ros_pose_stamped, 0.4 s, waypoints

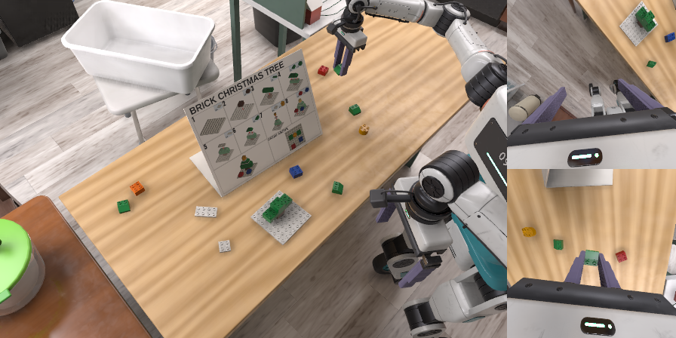R 301 -609 115, 0 -1 -100, 33 -94 1, 31. L 420 132 289, 0 0 -100, 0 -100 0, 128. Base. Camera 738 399 1001, -7 -57 -82, -99 13 0
right_pose: {position: {x: 0.3010, y: -0.6094, z: 0.1154}, orientation: {x: 0.986, y: 0.167, z: -0.001, w: 0.007}}
right_gripper: {position: 0.0308}
left_pose: {position: {x: 0.4203, y: 0.1316, z: 0.2891}, orientation: {x: 1.000, y: 0.001, z: 0.000, w: 0.000}}
left_gripper: {position: 0.1280}
base: {forward: 0.0000, left: 0.0000, turn_left: 0.000}

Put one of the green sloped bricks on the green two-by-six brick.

right_pose: {position: {x: 0.3606, y: -0.4683, z: 0.1294}, orientation: {x: 0.978, y: 0.209, z: 0.000, w: 0.000}}
right_gripper: {position: 0.0000}
left_pose: {position: {x: 0.4202, y: 0.1316, z: 0.2892}, orientation: {x: 1.000, y: 0.001, z: 0.000, w: 0.000}}
